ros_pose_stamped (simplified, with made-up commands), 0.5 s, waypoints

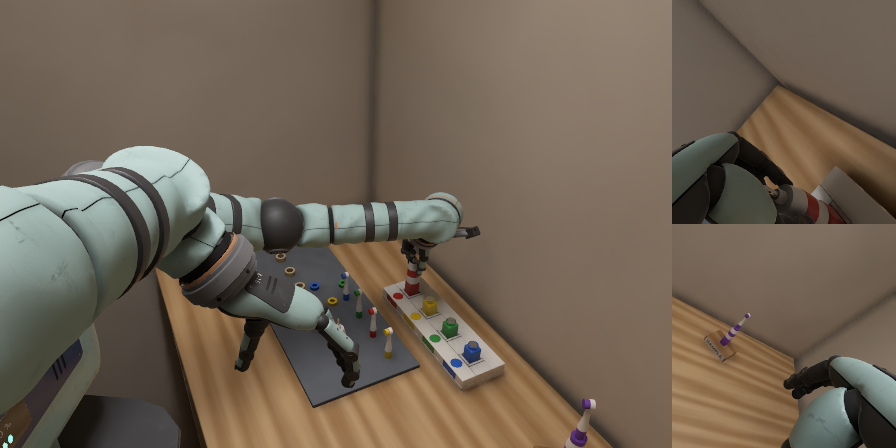R 342 33 1205, 0 0 -100, 100 0 0, 81, tips 13 -10 103, 18 89 104, 3 90 105. L 483 604 899, 2 0 -100, 45 -89 1, 15, tips 13 -20 104, 13 -58 105, 6 -37 62. Base. Camera 423 -310 1586, -9 84 -54, 99 10 -2
right_pose: {position: {x: 0.3425, y: 0.0331, z: 1.2047}, orientation: {x: 0.707, y: 0.707, z: -0.003, w: 0.000}}
right_gripper: {position: 0.0806}
right_thumb: {thumb_x: 0.0126, thumb_y: -0.0103, thumb_z: 0.1033}
right_index: {index_x: 0.0178, index_y: 0.0890, index_z: 0.1043}
right_middle: {middle_x: 0.0034, middle_y: 0.0896, middle_z: 0.1053}
left_pose: {position: {x: 0.4831, y: 0.6037, z: 0.8994}, orientation: {x: 0.973, y: 0.232, z: 0.008, w: 0.002}}
left_gripper: {position: 0.0149}
left_thumb: {thumb_x: 0.0128, thumb_y: -0.0199, thumb_z: 0.1045}
left_index: {index_x: 0.0126, index_y: -0.0582, index_z: 0.1053}
left_middle: {middle_x: 0.0056, middle_y: -0.0366, middle_z: 0.0618}
base: {forward: 0.0000, left: 0.0000, turn_left: 0.000}

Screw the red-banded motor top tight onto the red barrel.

right_pose: {position: {x: 0.3412, y: 0.0336, z: 1.2050}, orientation: {x: 0.707, y: 0.707, z: -0.002, w: 0.000}}
left_pose: {position: {x: 0.4808, y: 0.6030, z: 0.8980}, orientation: {x: 1.000, y: 0.004, z: 0.003, w: 0.001}}
left_gripper: {position: 0.0000}
left_thumb: {thumb_x: 0.0139, thumb_y: -0.0328, thumb_z: 0.1012}
left_index: {index_x: 0.0145, index_y: -0.0458, index_z: 0.1021}
left_middle: {middle_x: 0.0056, middle_y: -0.0366, middle_z: 0.0593}
